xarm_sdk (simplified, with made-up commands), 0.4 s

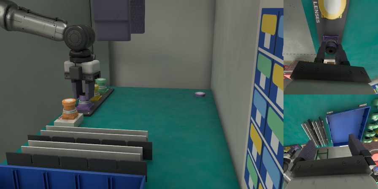R 385 -229 280, 0 0 -100, 0 -100 0, 94. L 156 210 53, 0 -1 -100, 99 -16 0, 29. Base. Camera 467 -595 302, -15 95 -29, 99 16 -1
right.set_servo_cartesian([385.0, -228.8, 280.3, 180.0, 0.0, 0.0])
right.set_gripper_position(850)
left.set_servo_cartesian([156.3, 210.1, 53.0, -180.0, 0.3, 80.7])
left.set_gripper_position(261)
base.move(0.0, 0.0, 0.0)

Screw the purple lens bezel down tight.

right.set_servo_cartesian([385.1, -228.7, 280.3, 180.0, 0.0, 0.0])
left.set_servo_cartesian([156.9, 210.6, 52.0, -180.2, 0.0, 51.8])
left.set_gripper_position(208)
base.move(-0.1, 0.0, 0.0)
